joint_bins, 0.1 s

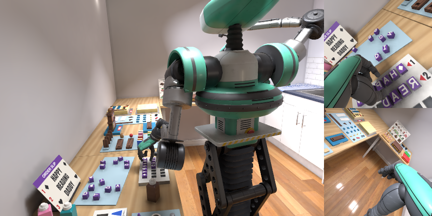R joints -3 124 28 121 105 -62 48, 413 -242 526, 0 0 -100, 100 0 0, 96, tips 15 -12 123, 21 106 124, 4 106 125, -13 107 122, -28 104 102. L joints -23 17 -8 121 -24 -91 84, 295 315 63, 0 0 -100, -34 -94 0, 19, tips 15 -23 125, 15 -70 125, 6 -44 71, -10 -40 63, -21 -39 56. Torso joints 455. Base. Camera -696 509 606, 93 -28 -25, -30 -95 -5

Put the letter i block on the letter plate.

128 128 128 128 128 128 128 255 128 128 128 128 128 128 128 128 128 128 128 128 128 128 128 133 138 135 120 144 141 114 51 128 128 128 128 128 128 128 128 129 128 128 129 128 128 128 128 128 128 128
